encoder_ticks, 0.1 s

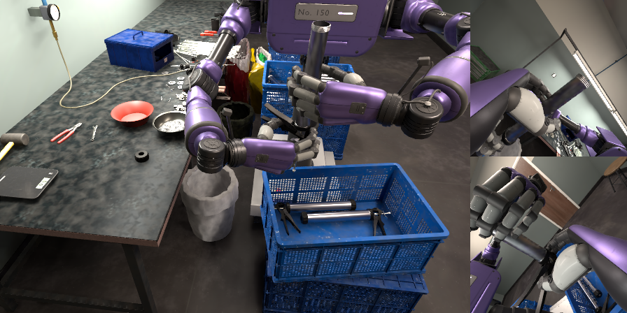R joints 66 20 -49 50 132 -101 7, 718 -119 1007, -92 40 -5, 40 90 -17, 90, tips 25 30 217, 41 142 219, 11 152 219, -17 75 98, -39 73 89. L joints 103 13 -116 57 25 76 164, 728 -94 1222, -88 -48 1, -48 88 -1, 71, tips 27 -33 218, 37 -130 219, 7 -131 219, -22 -131 213, -48 -135 191. Torso joints 404. Camera 1700 -213 1635, -78 -9 -62, -12 99 0
2793,2280,1488,2622,3555,901,2129,90,25,30,217,41,142,219,11,152,219,-17,75,98,-39,73,89,3225,2201,731,2698,2335,2909,3916,71,27,-33,218,37,-130,219,7,-131,219,-22,-131,213,-48,-135,191,404

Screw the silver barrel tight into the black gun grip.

2779,2298,1496,2661,3556,932,2143,76,28,55,213,41,129,218,11,138,217,-18,75,97,-38,73,89,3233,2221,733,2735,2339,2872,3908,71,27,-33,218,37,-130,220,7,-130,219,-22,-131,213,-48,-135,191,405
